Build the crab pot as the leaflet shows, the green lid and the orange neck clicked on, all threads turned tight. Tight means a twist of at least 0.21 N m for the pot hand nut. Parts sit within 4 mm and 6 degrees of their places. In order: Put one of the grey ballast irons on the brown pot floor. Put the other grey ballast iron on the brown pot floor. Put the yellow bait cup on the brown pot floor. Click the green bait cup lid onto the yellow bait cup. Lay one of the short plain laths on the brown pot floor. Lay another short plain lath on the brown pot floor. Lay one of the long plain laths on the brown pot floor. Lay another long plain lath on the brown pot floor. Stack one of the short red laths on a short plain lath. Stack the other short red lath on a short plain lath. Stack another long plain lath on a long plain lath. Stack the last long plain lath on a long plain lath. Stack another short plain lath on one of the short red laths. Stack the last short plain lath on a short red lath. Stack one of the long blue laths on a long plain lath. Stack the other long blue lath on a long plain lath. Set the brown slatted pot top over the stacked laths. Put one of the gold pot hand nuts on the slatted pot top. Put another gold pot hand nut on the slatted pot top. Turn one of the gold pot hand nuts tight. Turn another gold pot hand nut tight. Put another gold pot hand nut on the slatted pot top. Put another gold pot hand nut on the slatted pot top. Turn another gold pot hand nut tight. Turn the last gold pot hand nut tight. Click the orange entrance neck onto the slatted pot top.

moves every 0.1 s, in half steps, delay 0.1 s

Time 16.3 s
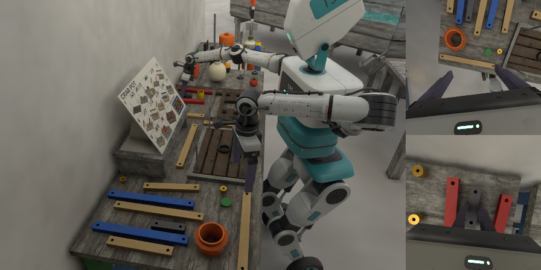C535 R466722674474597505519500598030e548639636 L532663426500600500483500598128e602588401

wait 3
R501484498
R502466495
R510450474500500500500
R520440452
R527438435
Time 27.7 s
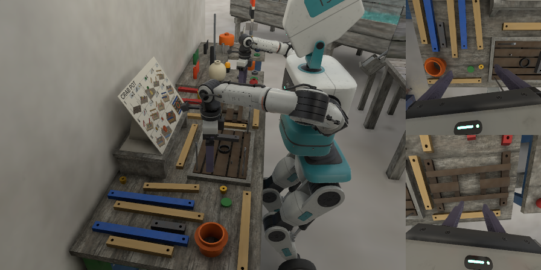C535 R567689645500600500547500588058e638644658 L501669466500600500512500599128e558591418

B500500428
B500500432
B500500438
B500500446
B500500457
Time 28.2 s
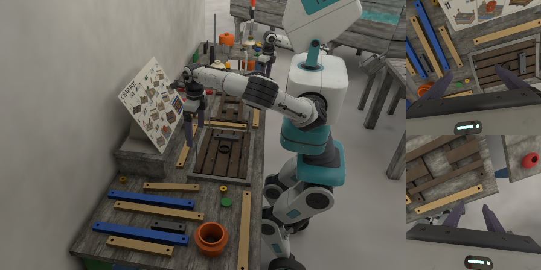C535 R600689655500600500568500574058e672644650 L491669498500600500537500593128e534591438

R498500499 L499500497 B500500469
B500500481
R498500499
L501500498
hold
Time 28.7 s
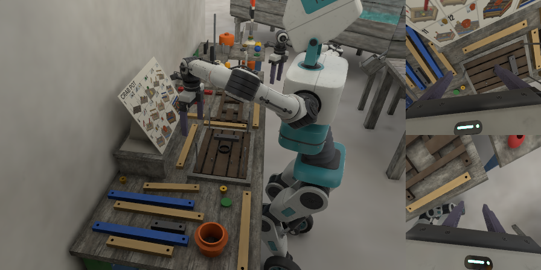C535 R608689656500600500572500569058e679643647 L490669507500600500543500590128e529592443

R500500500
hold
hold
R490488502500502500500 L500488491500500500460
R474478504500506500500 L496478476500498500460
R443480505496524498500 L489488442500494500460
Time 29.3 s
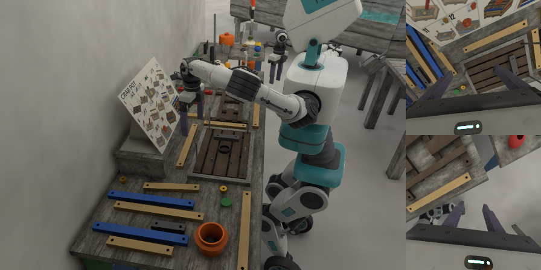C535 R606688657500600500573500568058e677641649 L490667505500600500543500590128e530591441

R411490508494544495500 L482506408500492500500
R390498510492560494500 L479524392500492500500
R381504512491570496500 L477536386498490499460
R376508512490576498500e391444518 L479542387498490499460
R374512511489578500500e391452508 L478546389498490499467
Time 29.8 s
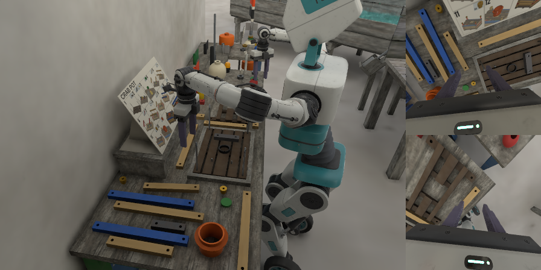C535 R579686659503600491597499524058e649623658 L484672478500600500535500594059e537603422

R373514513490580502500 L478550389498490499500
R373516515489582504500 L478554389498490499500
R373518515490582507500 L479556392497490501500
R373518515490580508500 L480558394499490502500
R370520516491580509500 L480560394499490502500
